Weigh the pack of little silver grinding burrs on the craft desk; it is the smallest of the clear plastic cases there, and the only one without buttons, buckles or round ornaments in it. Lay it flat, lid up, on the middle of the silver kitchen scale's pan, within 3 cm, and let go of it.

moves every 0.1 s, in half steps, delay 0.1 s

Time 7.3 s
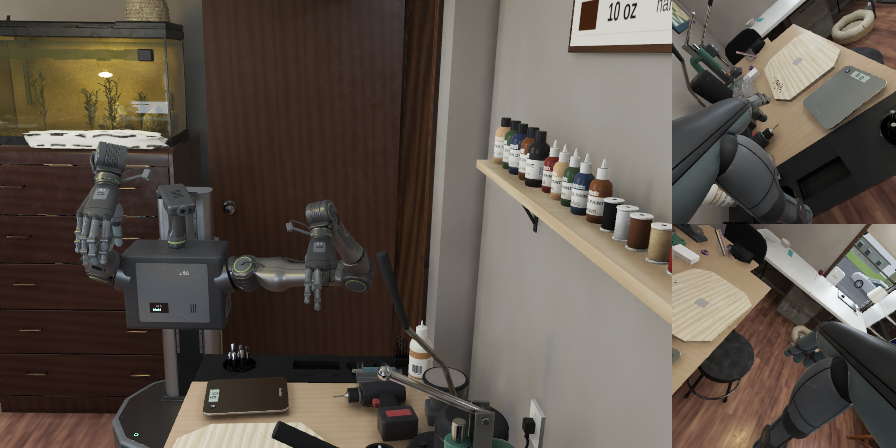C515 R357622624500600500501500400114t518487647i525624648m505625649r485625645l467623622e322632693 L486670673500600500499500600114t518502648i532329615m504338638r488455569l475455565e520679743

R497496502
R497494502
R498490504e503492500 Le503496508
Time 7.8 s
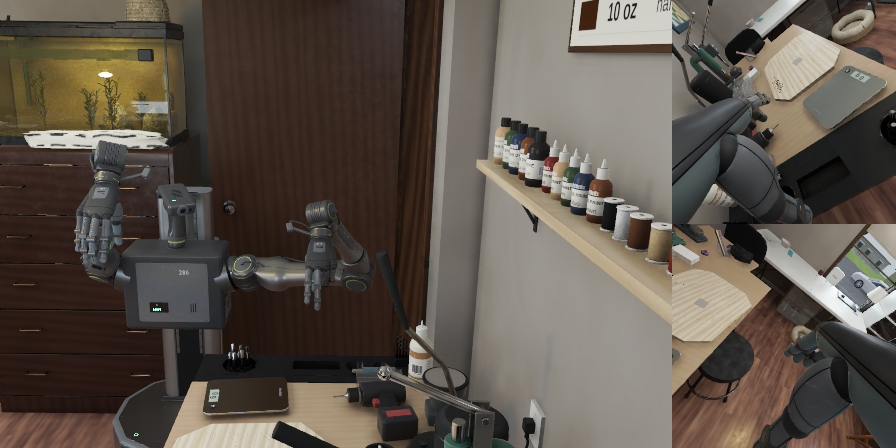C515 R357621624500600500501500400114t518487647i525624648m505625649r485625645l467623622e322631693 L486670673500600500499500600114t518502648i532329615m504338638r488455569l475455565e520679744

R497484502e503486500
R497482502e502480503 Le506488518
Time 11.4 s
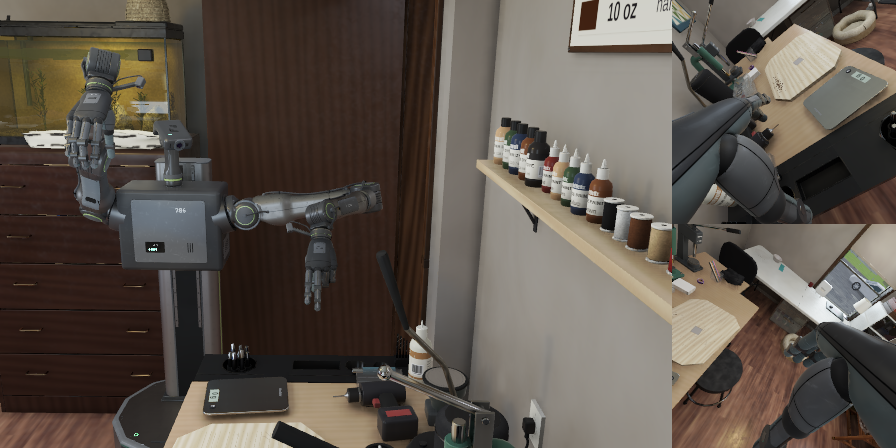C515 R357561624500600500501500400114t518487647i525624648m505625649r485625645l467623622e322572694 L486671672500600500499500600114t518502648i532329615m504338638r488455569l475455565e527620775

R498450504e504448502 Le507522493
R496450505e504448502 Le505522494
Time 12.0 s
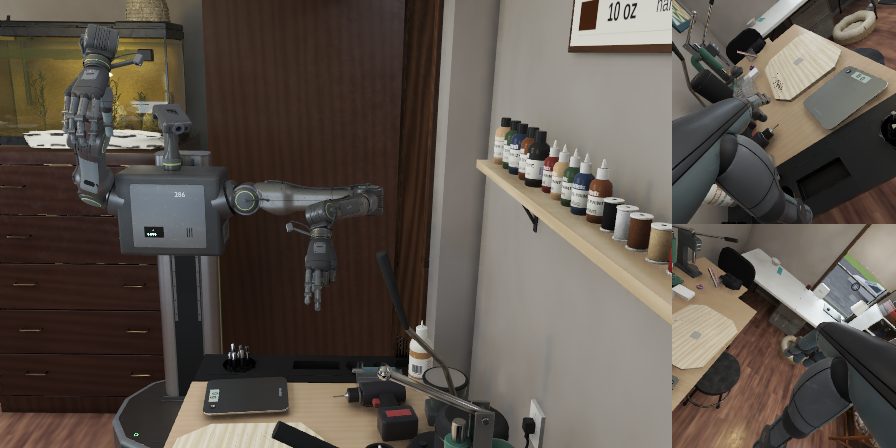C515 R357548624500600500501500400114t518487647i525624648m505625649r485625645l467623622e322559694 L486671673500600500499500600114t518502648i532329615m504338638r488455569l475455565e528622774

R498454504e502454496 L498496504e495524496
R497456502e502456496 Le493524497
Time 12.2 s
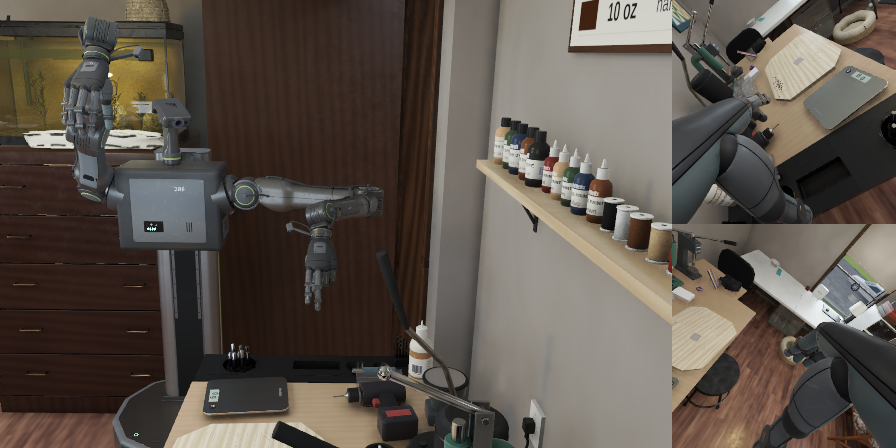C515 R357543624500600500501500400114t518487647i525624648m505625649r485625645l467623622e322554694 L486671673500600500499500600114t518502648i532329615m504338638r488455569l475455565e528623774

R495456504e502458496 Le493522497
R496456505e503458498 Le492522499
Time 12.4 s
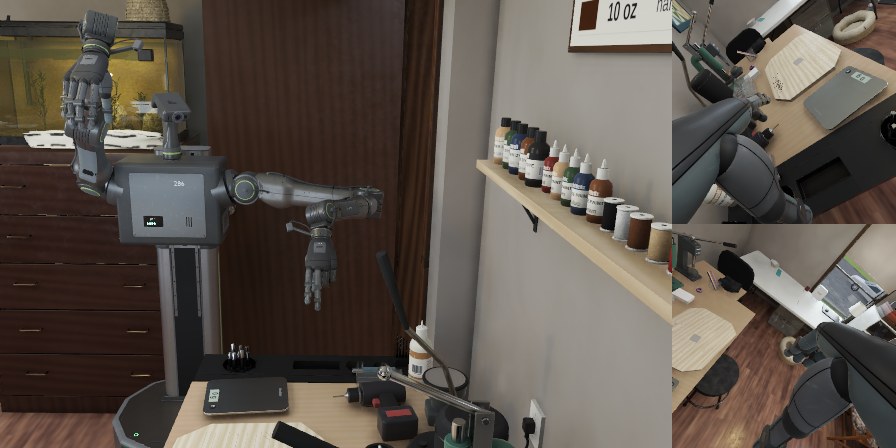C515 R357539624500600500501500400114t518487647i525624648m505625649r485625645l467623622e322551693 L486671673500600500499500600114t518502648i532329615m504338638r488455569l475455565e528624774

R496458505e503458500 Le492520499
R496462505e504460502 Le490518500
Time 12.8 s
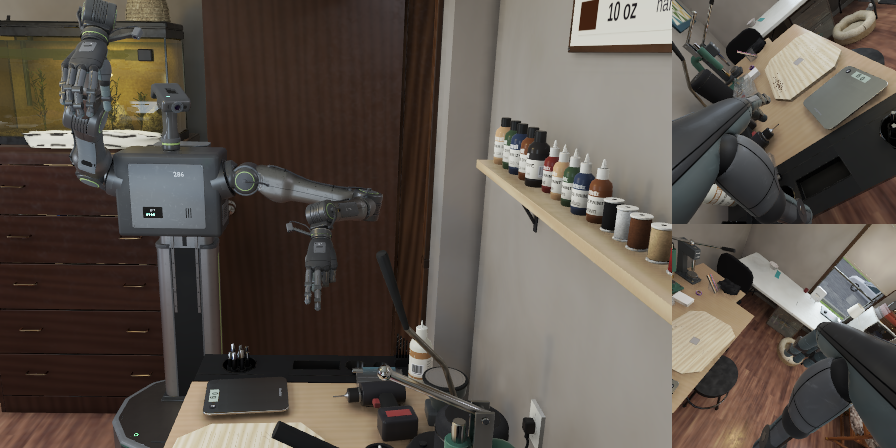C515 R357532624500600500501500400114t518487647i525624648m505625649r485625645l467623622e322544692 L486671673500600500499500600114t518502648i532329615m504338638r488455569l475455565e526626775

R495468504e504466505 Le489514498
R495470504e504468505 Le489512498
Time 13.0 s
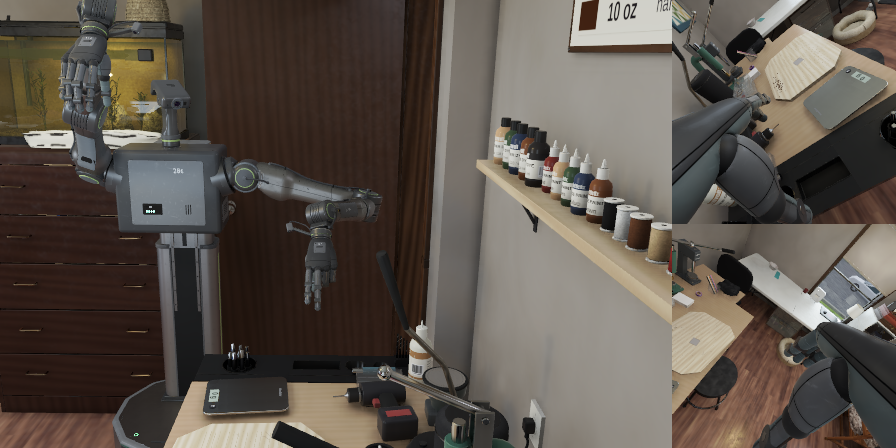C515 R357529624500600500501500400114t518487647i525624648m505625649r485625645l467623622e322541693 L486671673500600500499500600114t518502648i532329615m504338638r488455569l475455565e526627775

R495474504e504472505 Le492512499
R496476505e505474504 Le492510499
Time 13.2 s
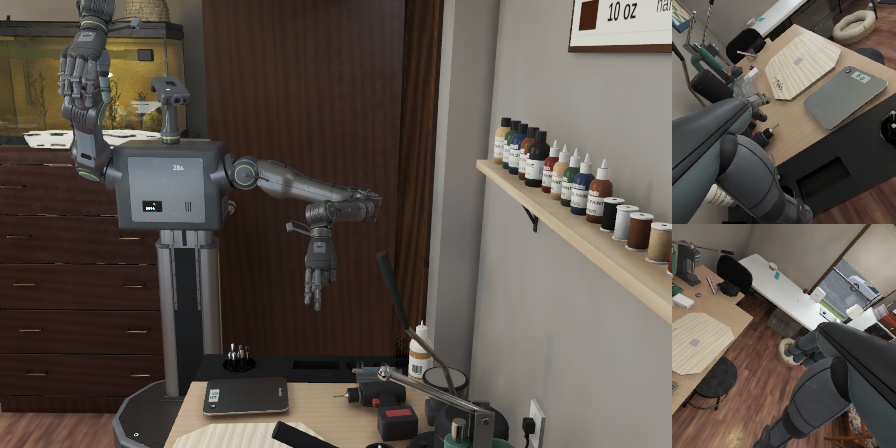C515 R357527624500600500501500400114t518487647i525624648m505625649r485625645l467623622e322538693 L486671673500600500499500600114t518502648i532329615m504338638r488455569l475455565e525627775

R496480505e505478504
R498482504e505480504
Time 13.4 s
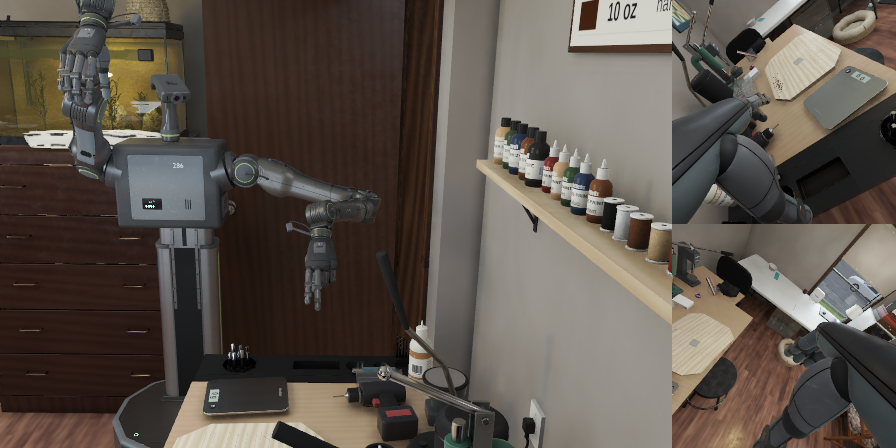C515 R357525624500600500501500400114t518487647i525624648m505625649r485625645l467623622e322536693 L486671673500600500499500600114t518502648i532329615m504338638r488455569l475455565e524628775

R498486504e505484504
R496488505e505486504
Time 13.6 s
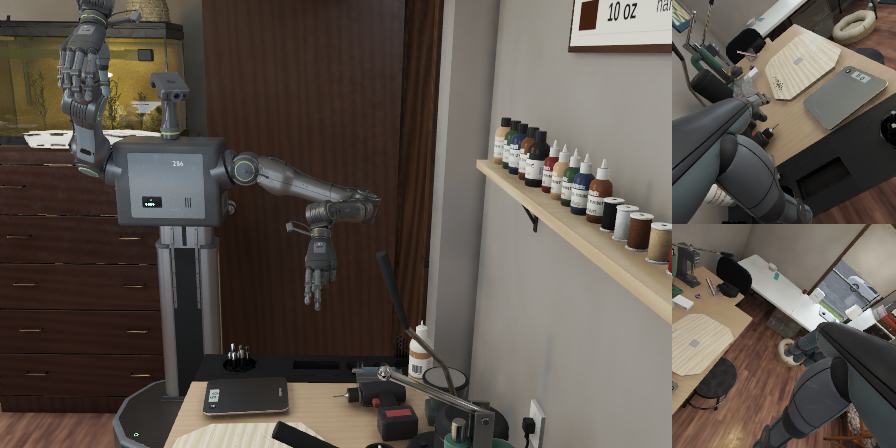C515 R357523624500600500501500400114t518487647i525624648m505625649r485625645l467623622e322534693 L486671673500600500499500600114t518502648i532329615m504338638r488455569l475455565e524628776

R496490505e504490505 L498494501
hold
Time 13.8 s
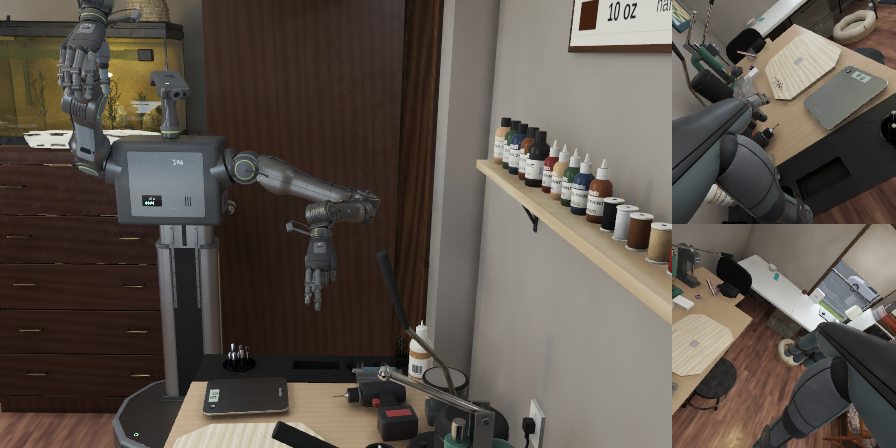C515 R357522624500600500501500400114t518487647i525624648m505625649r485625645l467623622e322533692 L486671673500600500499500600114t518502648i532329615m504338638r488455569l475455565e523628776

hold
L498496504
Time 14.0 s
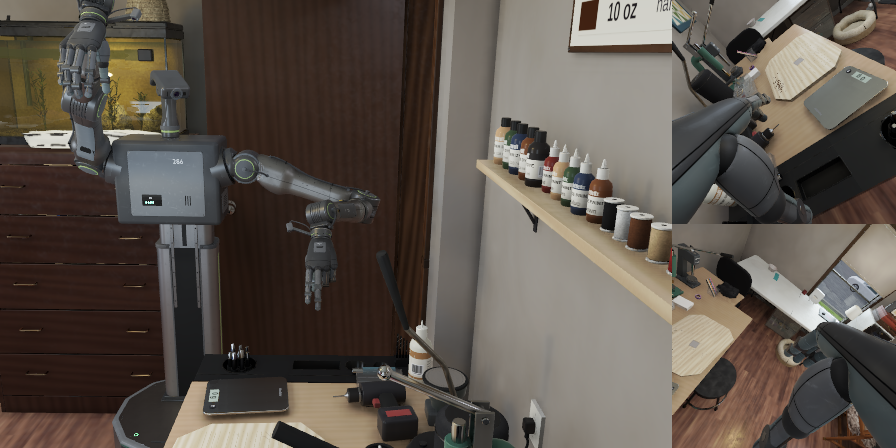C515 R357522624500600500501500400114t518487647i525624648m505625649r485625645l467623622e322533692 L486670673500600500499500600114t518502648i532329615m504338638r488455569l475455565e523628776

hold
hold
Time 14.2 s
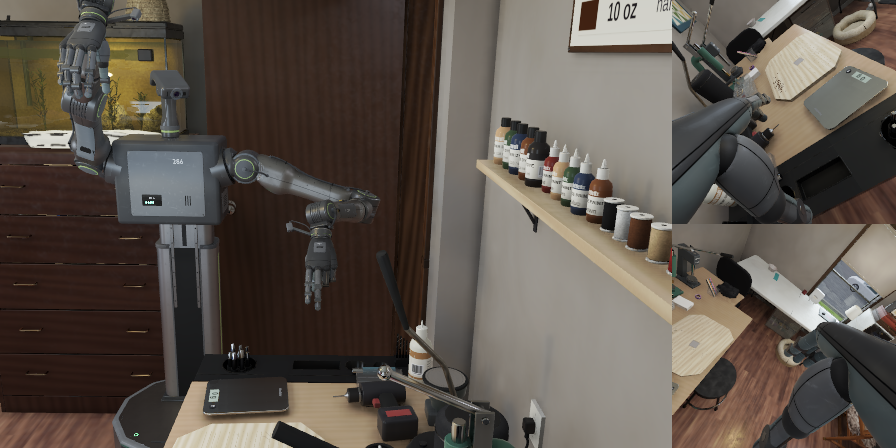C515 R357522624500600500501500400114t518487647i525624648m505625649r485625645l467623622e322533692 L486670673500600500499500600114t518502648i532329615m504338638r488455569l475455565e523628776

hold
L507504493500488500500
L519512482503476500500
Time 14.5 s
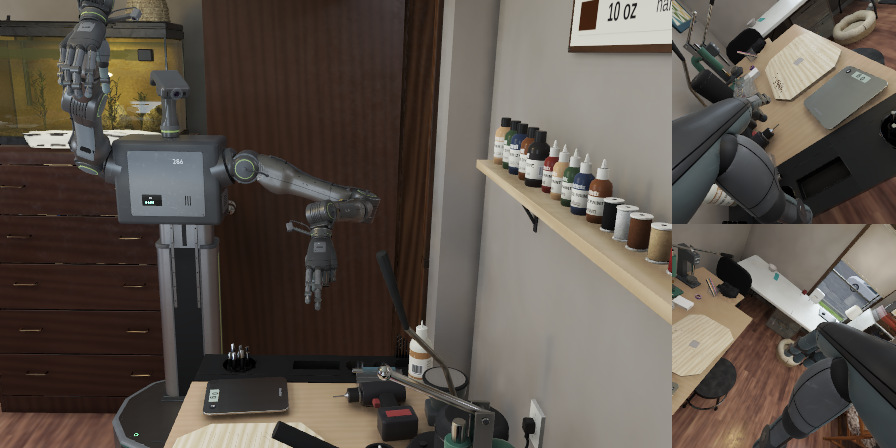C515 R357522624500600500501500400114t518487647i525624648m505625649r485625645l467623622e322533693 L486670673500600500499500600114t518502648i532329615m504338638r488455569l475455565e523628776

L532522469503464500500
L542528462503456500500
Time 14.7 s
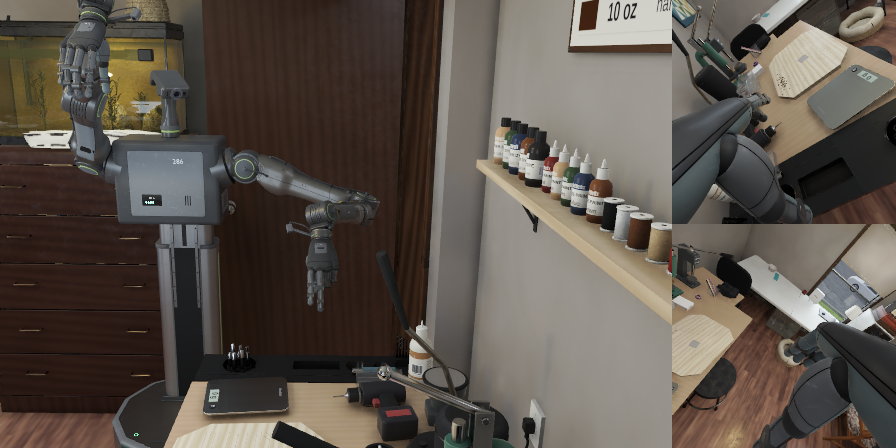C515 R357522624500600500501500400114t518487647i525624648m505625649r485625645l467623622e322533693 L487671671499600500492500600114t518502648i532329615m504338638r488455569l475455565e522631774

L551534454501450502500
L559538448501444502500
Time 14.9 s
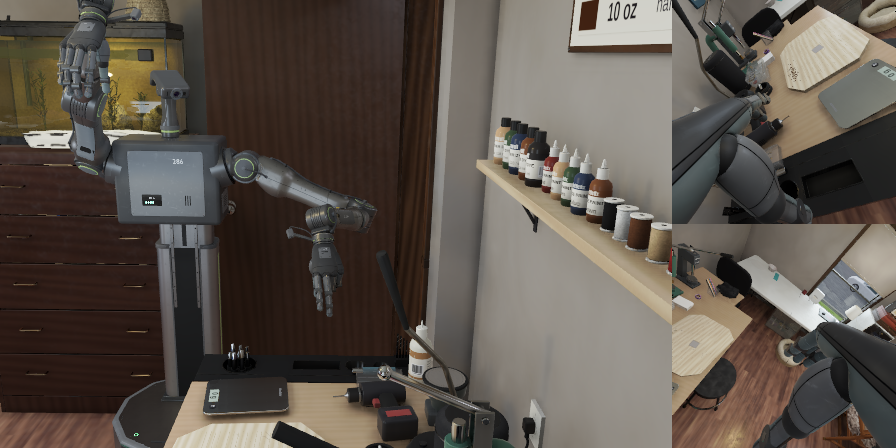C515 R357522624500600500501500400114t518487647i525624648m505625649r485625645l467623622e322533693 L491674668499600501479498598114t518502648i532329615m505338638r488455569l475455565e519637771

L562542446503440500500
L561544444504438499500
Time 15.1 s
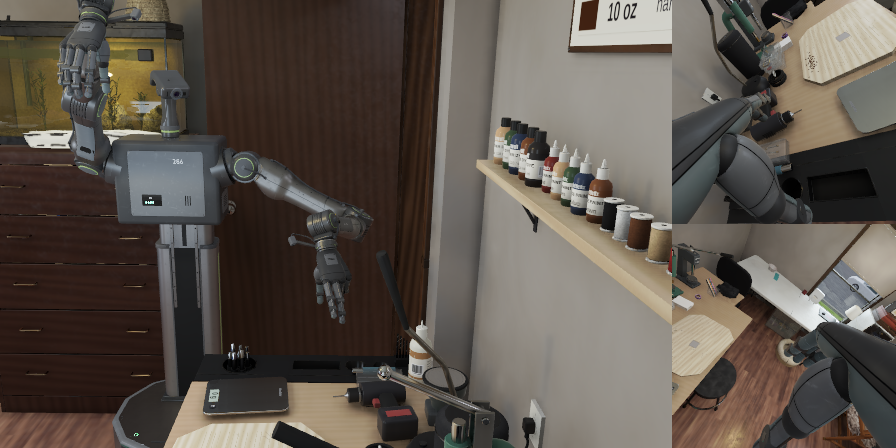C515 R357522624500600500501500400114t518487647i525624648m505625649r485625645l467623622e322533693 L496678663497600502463498593114t518502648i532329615m505338638r488455569l475455565e516644766

L561544444504436499500
L561544444503436500500
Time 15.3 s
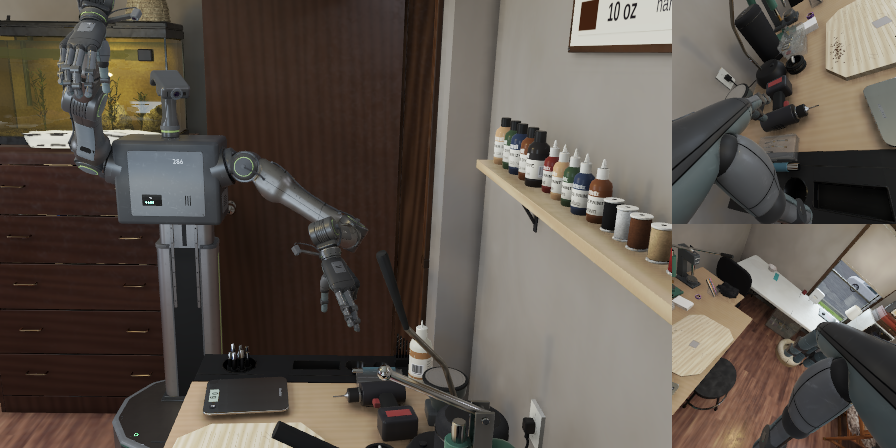C515 R357522624500600500501500400114t518487647i525624648m505625649r485625645l467623622e322533693 L502682658496600502446496584114t518502648i532329615m505338638r488455569l475455565e511650760

L562546446503436500500
L560548447502438499500
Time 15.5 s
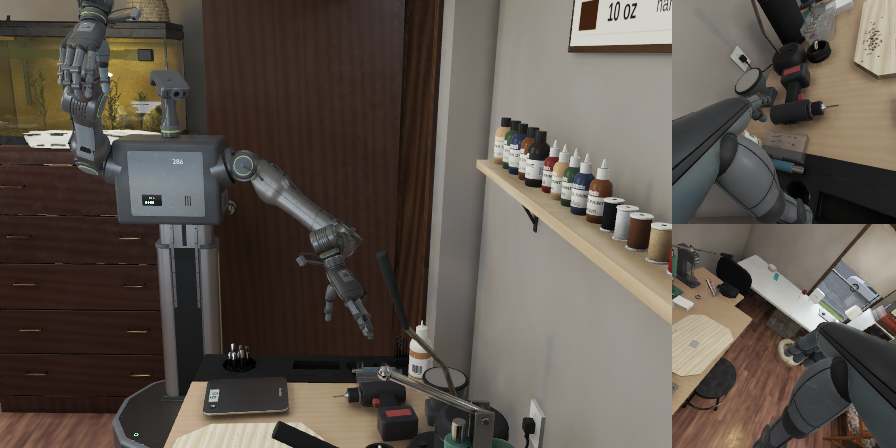C515 R357522624500600500501500400114t518487647i525624648m505625649r485625645l467623622e322533693 L508686653494600503430494572114t518502648i532329615m505338638r488455569l475455565e505655753

L557550449503442498500
L552552453503446498500
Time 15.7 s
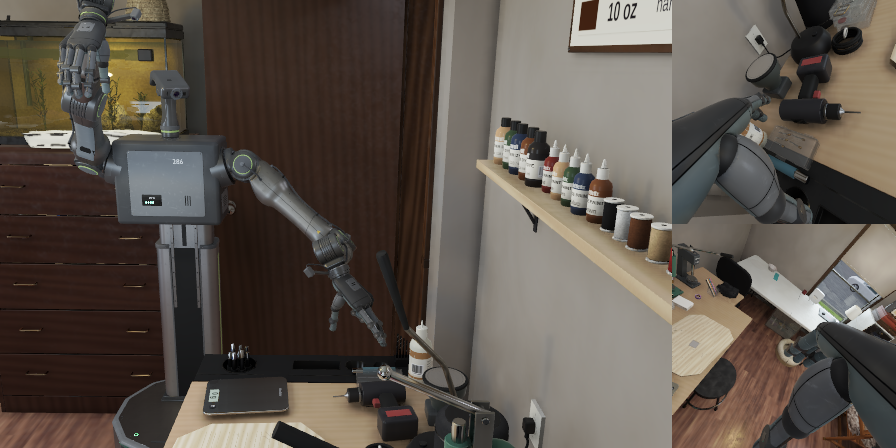C515 R357522624500600500501500400114t518487647i525624648m505625649r485625645l467623622e322533693 L513691647492600503418492557114t518502648i532329615m505338638r488455569l475455565e500658745

L544550461502452499500
L535544470500460497500
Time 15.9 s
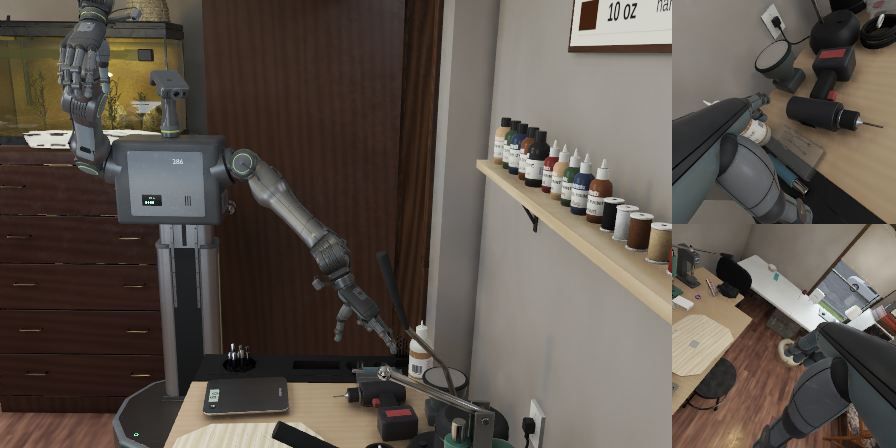C515 R357522624500600500501500400114t518487647i525624648m505625649r485625645l467623622e322533693 L518696643491600503409491541114t518502648i532329615m505338638r488455569l475455565e495659737

L525534480500472497500
L517524486500482497500
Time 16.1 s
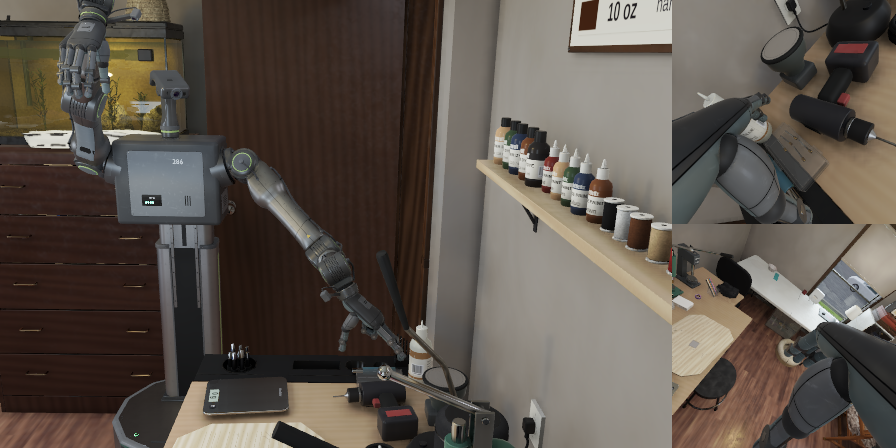C515 R357522624500600500501500400114t518487647i525624648m505625649r485625645l467623622e322533693 L522701639491600503405490529114t518502648i532329615m505338638r488455569l475455565e491659732

L508512494
hold
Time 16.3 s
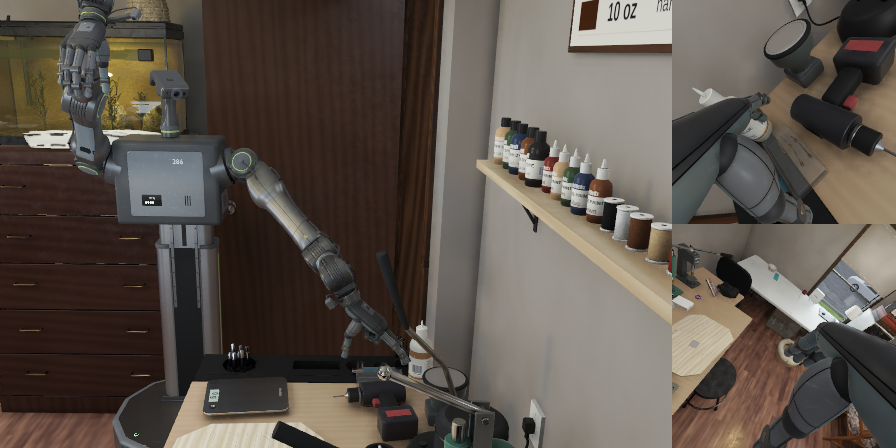C515 R357522624500600500501500400114t518487647i525624648m505625649r485625645l467623622e322533693 L524703638491600502403490522114t518502648i532329615m505338638r488455569l475455565e489658728

hold
L498498501
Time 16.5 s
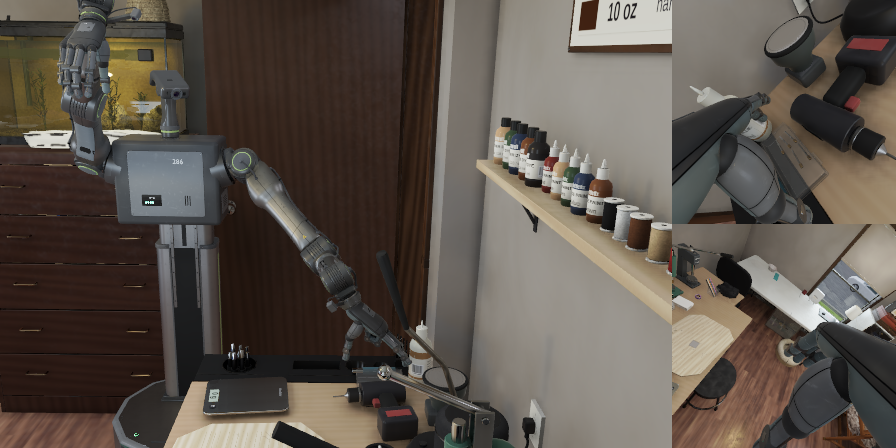C515 R357522624500600500501500400114t518487647i525624648m505625649r485625645l467623622e322533693 L524704637491600502403491521114t518502648i532329615m505338638r488455569l475455565e489658728

hold
R495500504
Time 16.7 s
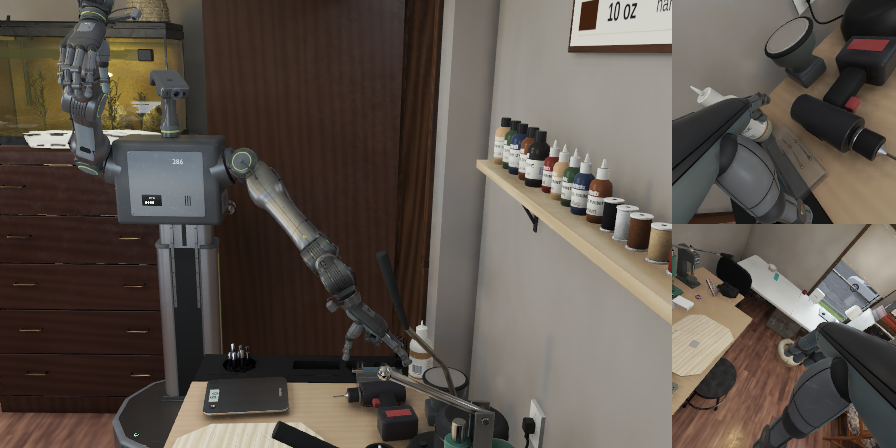C515 R357522624500600500501500400114t518487647i525624648m505625649r485625645l467623622e322533693 L524704637491600502403491521114t518502648i532329615m505338638r488455569l475455565e489658728

hold
hold
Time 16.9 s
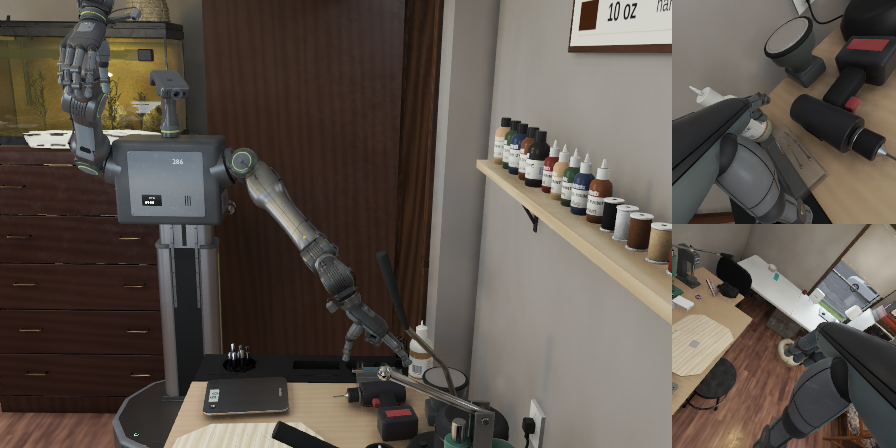C515 R357522624500600500501500400114t518487647i525624648m505625649r485625645l467623622e322533693 L524705637492600502403491521114t518502648i532329615m505338638r488455569l475455565e488659728

L500494503
hold
L500494503
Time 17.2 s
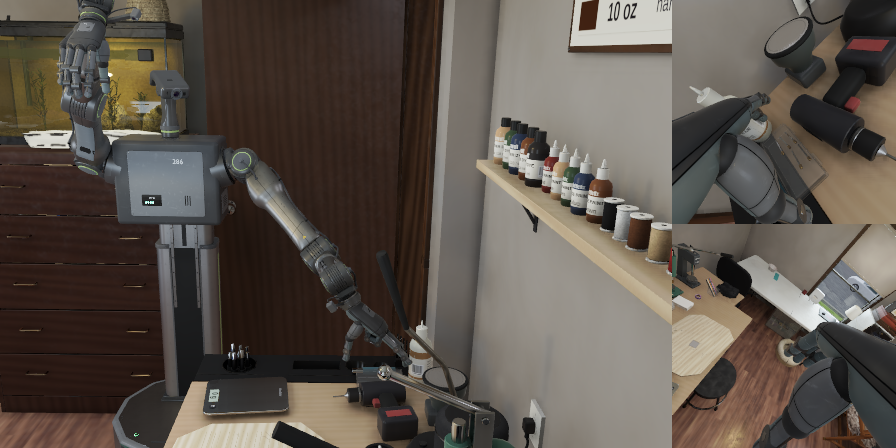C515 R357522624500600500501500400114t518487647i525624648m505625649r485625645l467623622e322533693 L524704637492600502403491521114t518502648i532329615m505338638r488455569l475455565e488658728

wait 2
L503506500
L508518501
